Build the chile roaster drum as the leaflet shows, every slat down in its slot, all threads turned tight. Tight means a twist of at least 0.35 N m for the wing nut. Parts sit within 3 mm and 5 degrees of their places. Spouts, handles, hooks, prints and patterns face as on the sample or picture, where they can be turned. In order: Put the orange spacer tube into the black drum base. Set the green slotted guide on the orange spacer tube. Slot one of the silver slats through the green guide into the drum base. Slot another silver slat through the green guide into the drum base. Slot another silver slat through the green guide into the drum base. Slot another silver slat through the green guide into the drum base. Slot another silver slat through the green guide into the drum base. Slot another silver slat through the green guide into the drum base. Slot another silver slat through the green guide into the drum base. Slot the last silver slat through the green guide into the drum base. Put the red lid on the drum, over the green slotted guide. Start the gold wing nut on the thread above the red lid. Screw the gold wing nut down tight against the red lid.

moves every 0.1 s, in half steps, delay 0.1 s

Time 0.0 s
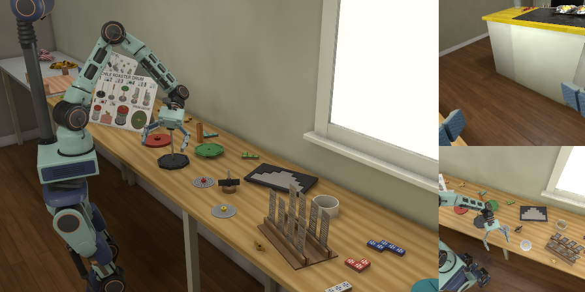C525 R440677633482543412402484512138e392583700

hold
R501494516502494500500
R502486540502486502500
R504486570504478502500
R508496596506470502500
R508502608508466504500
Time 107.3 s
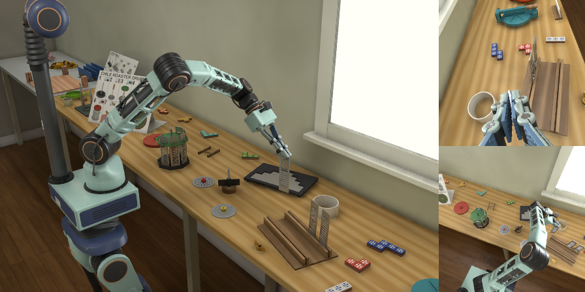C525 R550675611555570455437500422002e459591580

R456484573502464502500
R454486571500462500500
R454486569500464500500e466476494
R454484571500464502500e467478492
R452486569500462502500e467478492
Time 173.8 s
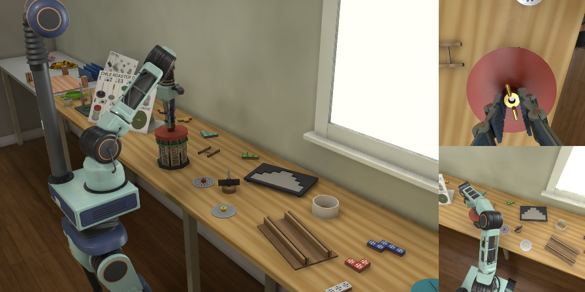C525 R438690728499600500439499421021e442598644

R500500500500604500500
R500500500500600500500
R500500500498568500500
R500500500498526500500
hold
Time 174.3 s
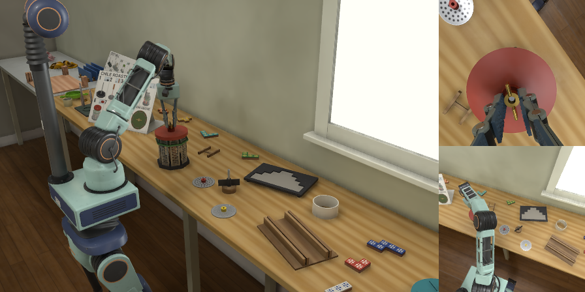C525 R438691728500600499402500479021e437595645

R500500500500500500500
hold
R500500500500500500516
hold
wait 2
R500500500500496500525
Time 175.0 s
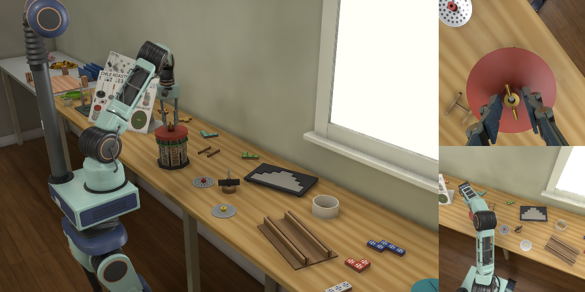C525 R438691728500600499402500479038e437595645

R500500500500464500500e516508497
R502500500500424500500
R502500500500402500500
R500500500500396500500
R498500500500396500500
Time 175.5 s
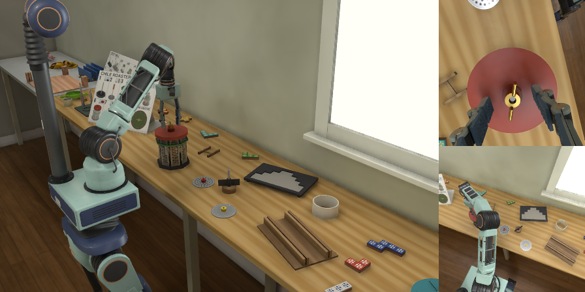C525 R438690728500600499423499436063e441597644

R500502500500398500500
R502500500500398500500
R500500500500398500500
R500500500500398500500
R500502500500396500500
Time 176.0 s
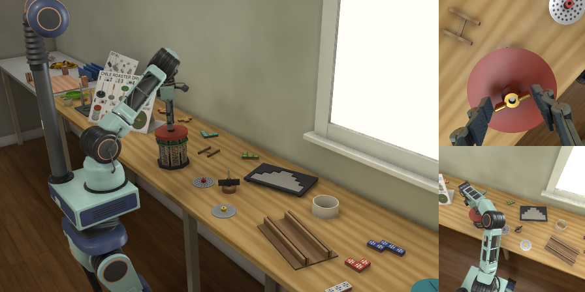C525 R438690729500600500510500401063e447602643

R500500502500396500500
R500500500498398500500e522530503
R498500500498396500500
R500502502500396500500
R500500500500398500500
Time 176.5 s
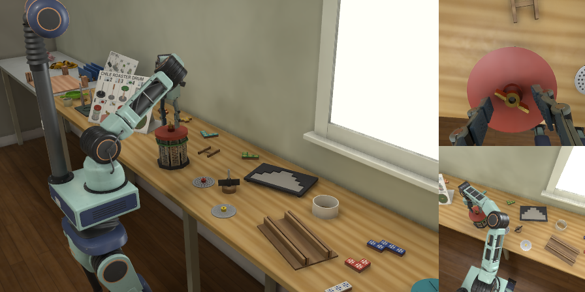C525 R438690729500600499593500463063e454610644

R498500498500398500500
R498500500500396502500
R500500500500398502500
R502500500500398500500
R500502500500396500500
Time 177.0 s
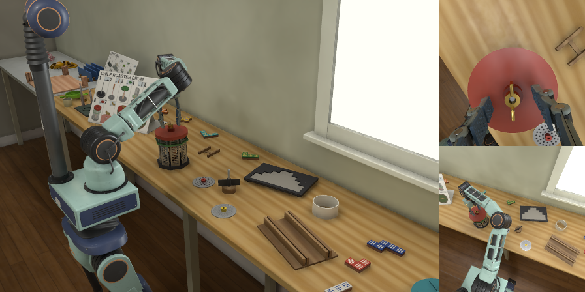C525 R438690729499600499588501548063e457614643

R498500500500396500500
R500500500500398500500e512526503
R500500500500396500500
R500502500500396500500
R500500500500398500500
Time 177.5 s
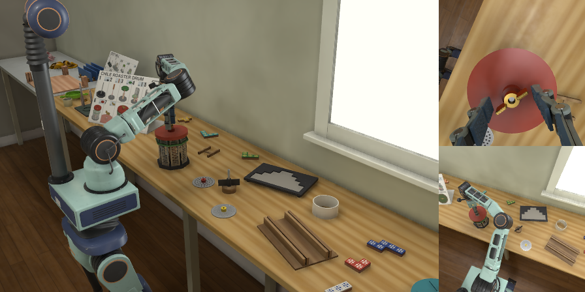C525 R438690729500600500498500600063e460621644

R500500498500398500500
R502500500500396500500
R500500500498396500500e504520506
R500502500500396500500
R498502500500398500500
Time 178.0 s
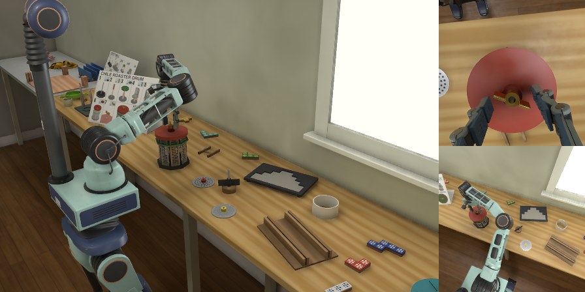C525 R438690729500600499416500554063e462626644

R500500500500398500500
R500498500500398500500e504518504
R502500500500430500500
hold
R500500500500496498500
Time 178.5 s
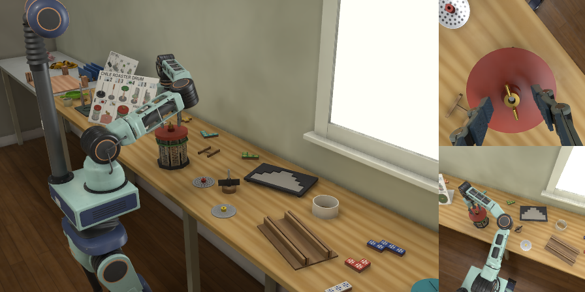C525 R438690729499600500402499479063e463629645

R498500500500500498460
R500500500500500500460
R500500500500500500460
R500500500500500500460
R500500500500500500460
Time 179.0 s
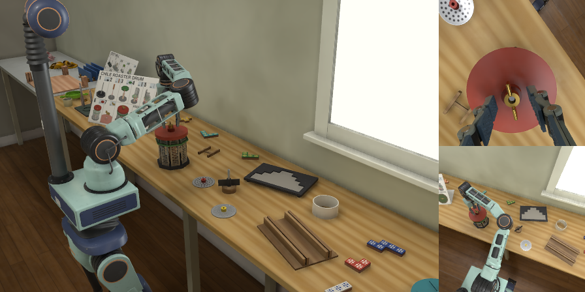C525 R438690729500600500403500477043e463629645

R500500500500502500471
hold
hold
R500500500500502500500
R500500500500534500500
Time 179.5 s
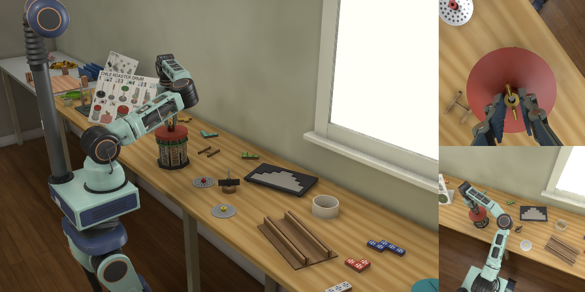C525 R438690729500600500402500478021e463629645

R500500498500576500500
R500500498500600500500
R500500498500604500500e496488500
R498500500500602500500
R498500500500602500500
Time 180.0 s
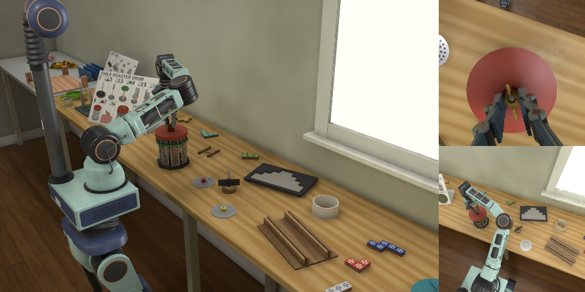C525 R438690729500600499410500544021e462626645

R498500500500604500500
R498500500500604500500
R498500500500606500500e494486498
R498500500500602500500
R498500500500604500500
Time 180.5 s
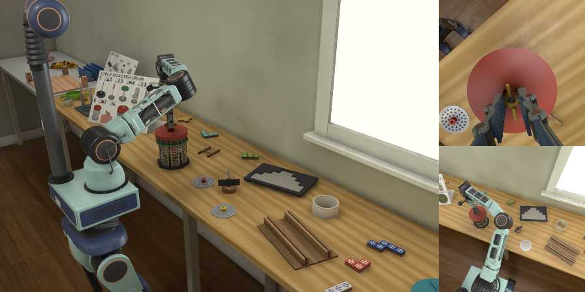C525 R438691729500600499486501599021e460621644

R498500500500604500500
R498500502500604500500
R498500502500602500500e490484501
R498500502500604498500
R498500502500602498500
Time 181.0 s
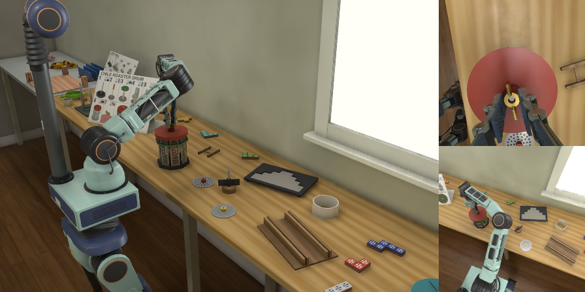C525 R438691728499600499575501566021e458616643

R500500502500604500500
R500500502500604500500
R500500502500604498500
R500500502500604498500e486480499
R500500502500604498500
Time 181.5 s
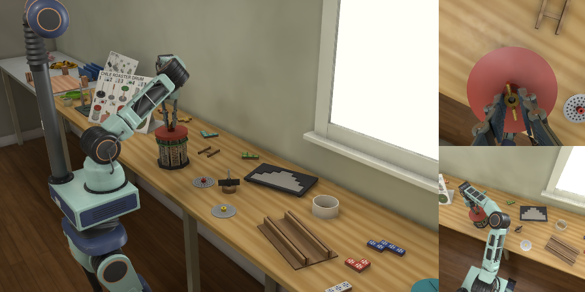C525 R438691728499600499597500474021e454609643

R500500502500604498500
R500500502500604498500
R500500500500602498500
R502500500500604498500
R502500500500604498500
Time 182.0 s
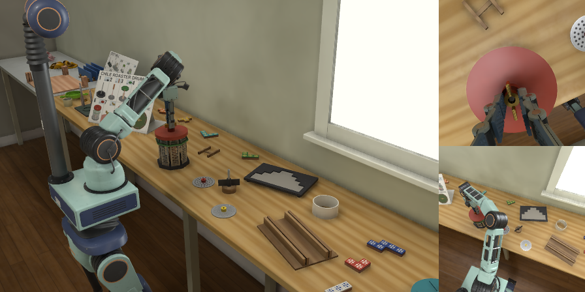C525 R438691728499600500532500405021e449604643

R502500500500604498500
R500500500500604500500
R500500500500604500500
R500500500498604500500e480488503
R500500500498606500500
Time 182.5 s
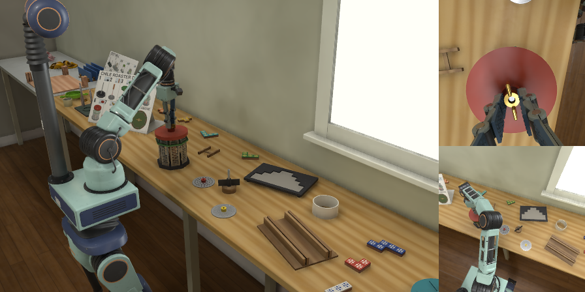C525 R438691728500600500431499427021e441597644

R500500498500600500500
R500500498500568500500
R500500498498526500500
hold
hold
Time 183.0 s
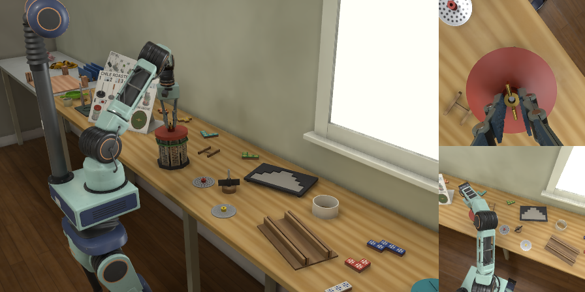C525 R438691728500600500402500479021e438595645

R500500498500500500516
hold
hold
hold
R500498502500482500525
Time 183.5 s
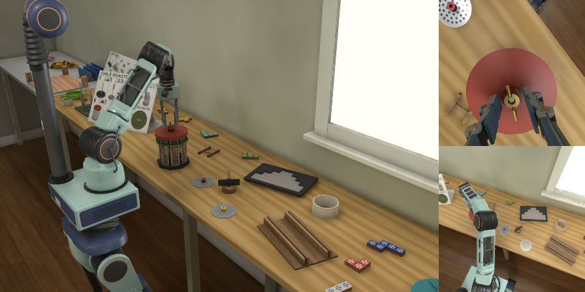C525 R438691728500600499402500480038e438595644

R500500502500442500500
R502500500500410500500
R502500500498398500500
R500500500500396500500
R500502500500398500500
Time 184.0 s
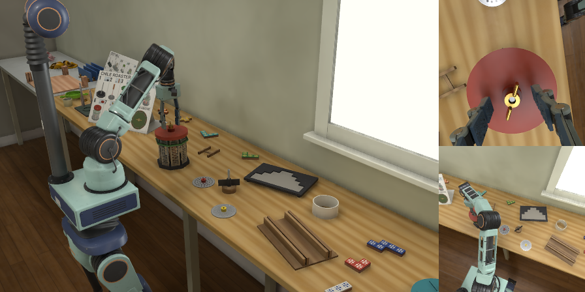C525 R438691729500600499437499422063e443599644

R500500500500398500500
R500500500500396500500
R498500500500396500500e528526498
R498500500500398500500
R500500502500396500500
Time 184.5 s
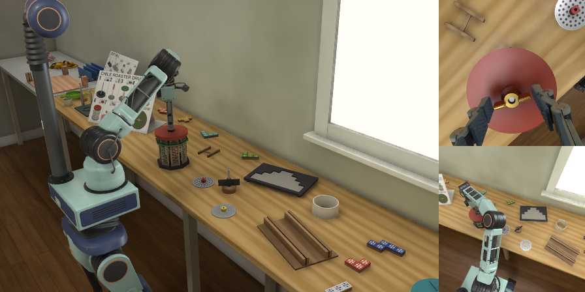C525 R438691728500600500530500404063e450604643

R500500502500396500500
R500502500498396500500
R500500500500396500500
R500500500500396500500
R500500500500398500500
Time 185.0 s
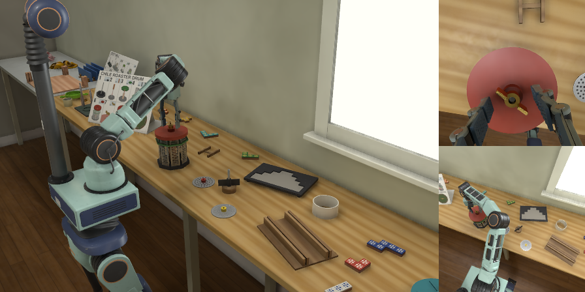C525 R438691729500600500596500472063e454610643

R498502500498398500500
R500500500500396500500
R500500500500396500500
R500500500500398500500e516528503
R498502500500398500500
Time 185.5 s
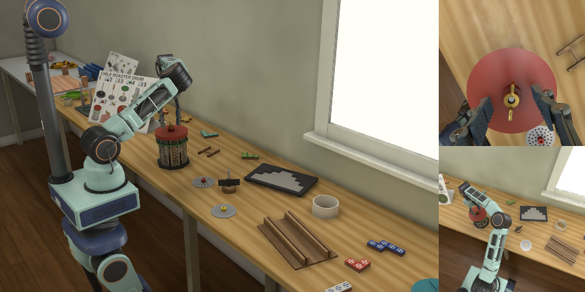C525 R438691729500600500577500564063e458616644

R500502500500396500500
R500500498498396500500
R500500498498396500500
R500500500500396500500
R500500500500396500500
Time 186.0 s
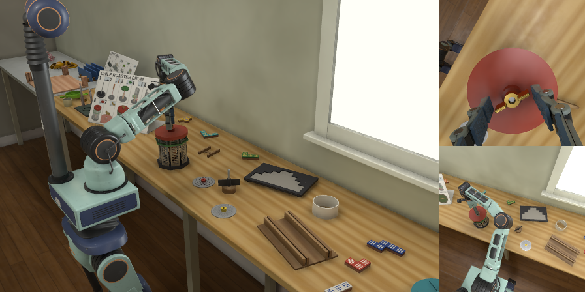C525 R438691729500600499499501600063e460621644

R500500500500396500500e508524504
R500500500498398500500
R500502500498396500500
R500500500500396500500
R500500500500398500500
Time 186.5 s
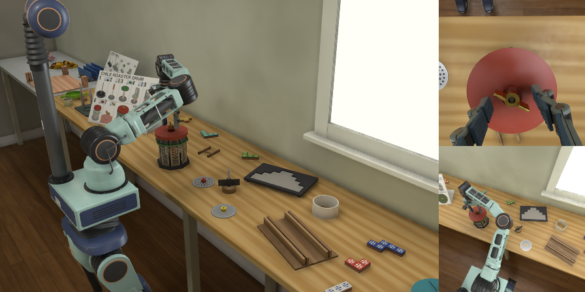C525 R438691729500600499411500545063e462627645

R502500500500396500500
R500500500500412500500e504518504
R500500498500454500500
R500500500500488500500
hold
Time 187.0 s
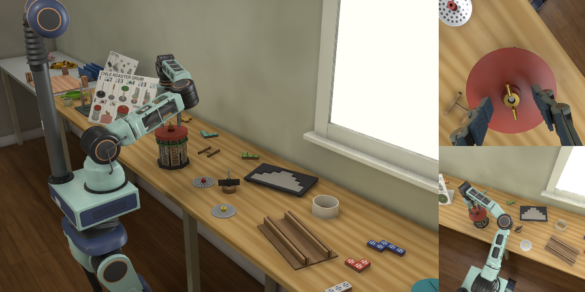C525 R438691728500600500403500478063e463630645

R500502500500500500460
R500500500500500500460
R500500500500500500460
R500500500500500500460
R500500500500500500460
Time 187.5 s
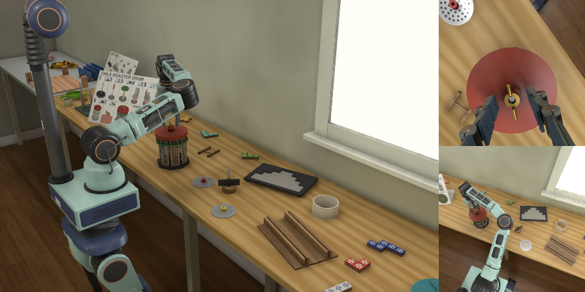C525 R438691728500600500403500477033e463630645

hold
hold
hold
hold
hold
R500500500500544500500
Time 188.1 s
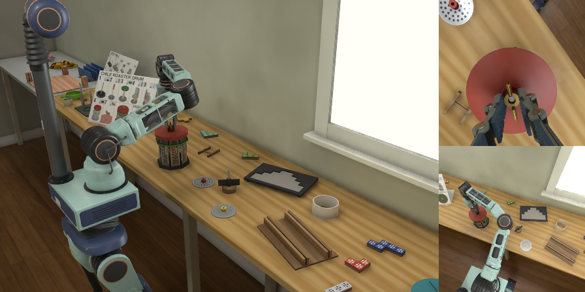C525 R438691728500600500403500477021e463630645

R500500500500588500500
R500500500500602500500
R500502500500602500500e496488500
R500502500500602500500
R498502500500602500500
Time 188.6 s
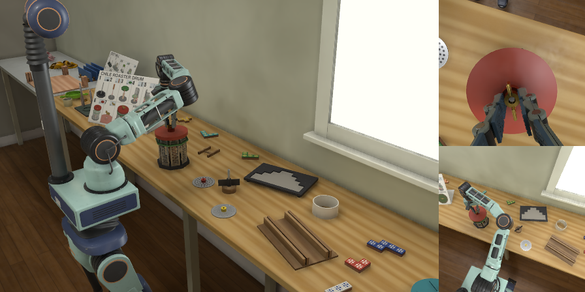C525 R438691728500600500417500555021e462625644

R498502500500600500500
R500502500500600500500
R500502500500602500500e496488498
R500502500500604500500
R500502500500602500500
